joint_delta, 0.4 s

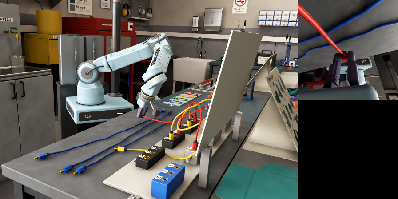R joints -57 65 -70 104 18 97 100, 478 115 41, -39 -13 -91, 33 -94 -1, 15. Torso joints 521. Camera 1506 -349 393, -87 43 -24, 43 90 4

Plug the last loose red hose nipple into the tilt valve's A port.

R493390423492558424422485
